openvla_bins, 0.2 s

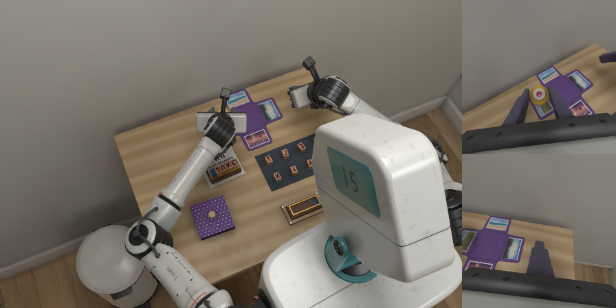R 187 -188 1450, -25 -15 96, 91 -37 18, 0. L -23 -121 1407, 2 -27 96, 100 1 -1, 47. Base. Camera 1283, -1 -44 -90

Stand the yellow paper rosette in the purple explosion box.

124 129 131 127 132 130 0 158 124 141 128 131 132 88 128 128 128
